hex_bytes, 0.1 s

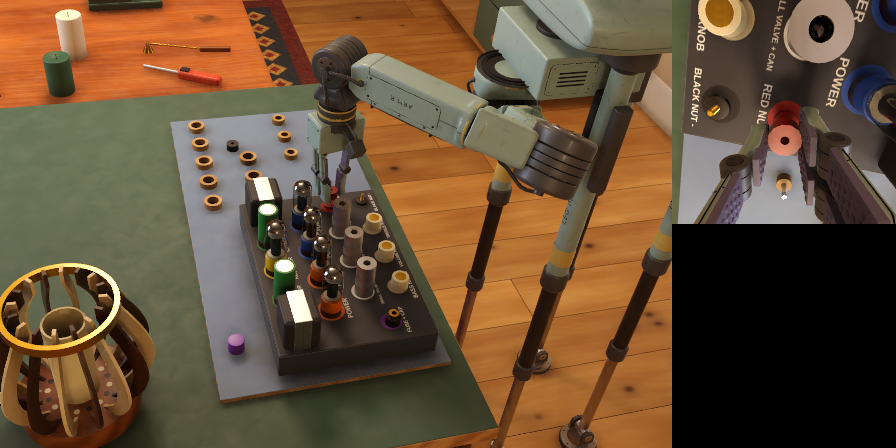R 45 849 1097, 0 100 0, -89 0 -46, 22. Base. Camera 952, 4 65 76, 100 -6 0

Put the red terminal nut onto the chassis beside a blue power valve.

7FF7FD814800800800FE5800800800
